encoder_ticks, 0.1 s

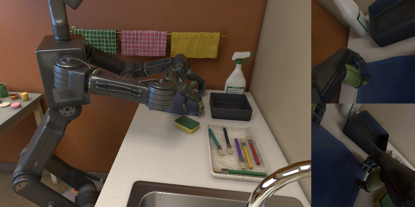R joints 81 30 -92 95 44 -82 89, 567 -126 926, 0 0 -100, 94 -33 0, 31, tips 15 23 124, 21 69 125, 4 69 125, -12 71 122, -27 72 109. L joints 59 -1 -36 57 13 -75 27, 673 41 927, 1 2 -100, -100 7 -1, 31, tips 15 -24 125, 21 -70 126, 4 -70 125, -12 -71 122, -28 -72 109. Torso joints 441. Base. Camera 111 -1032 1483, 25 85 -46, 96 -28 0
2968,2391,1006,3126,2552,1112,3058,31,15,23,124,21,69,125,4,69,125,-12,71,122,-27,72,109,2717,2036,1641,2701,2199,1195,2356,31,15,-24,125,21,-70,126,4,-70,125,-12,-71,122,-28,-72,109,441,0,0,2048

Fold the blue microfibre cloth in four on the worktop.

2964,2389,1004,3121,2553,1116,3056,31,15,24,125,21,70,125,4,71,125,-12,71,122,-27,73,109,2715,2035,1640,2693,2198,1202,2356,31,15,-23,125,21,-70,126,4,-70,125,-12,-70,122,-28,-72,109,441,0,0,2048
